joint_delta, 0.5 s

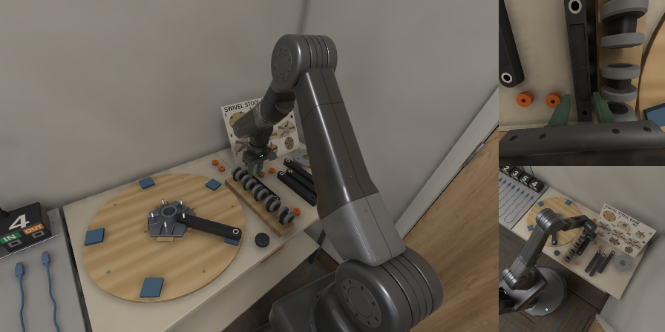R joints 1 58 72 0 49 165, 642 -72 41, 0 0 -100, -24 97 0, 37. Torso joints 462. Base. Camera 14 311 641, 69 -39 -61, -43 -90 9

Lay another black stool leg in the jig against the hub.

R499535496500471506478 B500500500
